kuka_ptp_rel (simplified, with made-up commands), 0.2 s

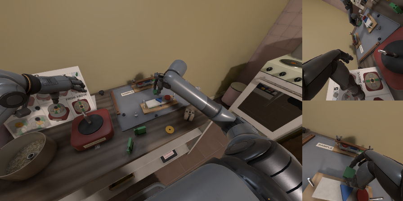R joints 17 52 -10 122 42 -84 54, 572 -279 94, 2 24 -97, 97 -24 -4, 19, tips 16 22 124, 26 69 125, 6 44 66, -13 42 59. L joints 39 60 -21 123 67 -67 -25, 600 158 196, 51 10 -86, -31 95 -8, 96, tips 17 13 122, 29 -106 123, 6 -107 125, -18 -107 121. Torso joints 589. Base. Camera 124 -34 507, 65 -29 -70, -41 -91 0

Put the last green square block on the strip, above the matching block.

R: PTP_REL {A1 -1.90, A2 -0.35, A3 -0.62, A4 5.07, A5 1.72, A6 0.03, A7 -2.41}
R: GRIP(3.4)
